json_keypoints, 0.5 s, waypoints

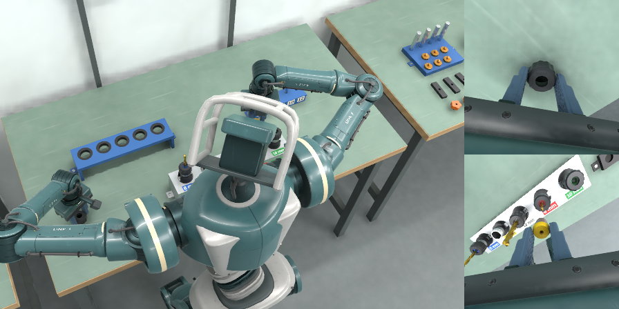R 337 -235 1059, 0 0 -100, -37 -93 0, 25. L 380 353 819, 0 0 -100, -50 87 0, 40. Base. Camera -484 335 2307, 49 -29 -82, -44 -89 6
{"right": {"points": [336.7, -234.7, 1179.4, 345.7, -214.1, 1059.3, 328.8, -255.9, 1059.4]}, "left": {"points": [380.6, 352.9, 938.9, 365.0, 378.9, 818.9, 395.1, 326.4, 818.9]}, "base": [0.0, 0.0, 0.000]}

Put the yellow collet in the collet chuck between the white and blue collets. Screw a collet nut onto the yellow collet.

{"right": {"points": [345.4, -128.1, 1189.4, 349.1, -109.8, 1069.4, 342.4, -145.5, 1069.3]}, "left": {"points": [380.8, 352.8, 938.7, 367.5, 374.8, 818.7, 393.0, 330.3, 818.7]}, "base": [0.0, -0.1, 0.000]}
